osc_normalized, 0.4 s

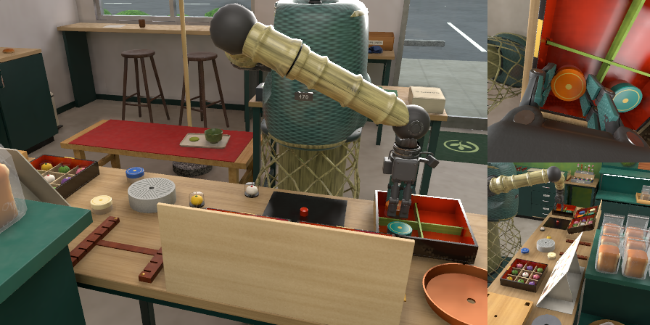R 508 309 887, 0 0 -100, 100 3 0, 55. Base. Camera 1548 201 1460, -87 -27 -42, -29 96 -1

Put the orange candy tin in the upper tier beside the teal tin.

[0.001, 0.004, -0.029, 0.000, 0.002, -0.013, -0.16, 0.000, 0.000, 0.000]
